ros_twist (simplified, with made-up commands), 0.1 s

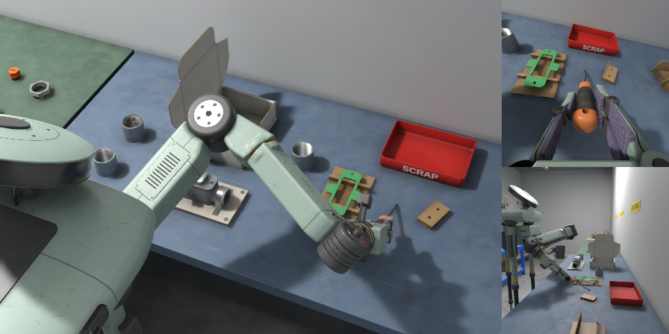R 582 -445 83, 78 -7 -63, 5 -98 17, 31. Base. Camera -346 -634 1249, 61 31 -72, 41 -91 -5

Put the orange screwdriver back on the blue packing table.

twist: {linear: {x: -0.040, y: -0.022, z: -0.108}, angular: {x: 0.00, y: 0.00, z: 0.00}}
gripper: {position: 0.000}
cmd_vel: {linear: {x: 0.000, y: 0.000}, angular: {z: 0.00}}
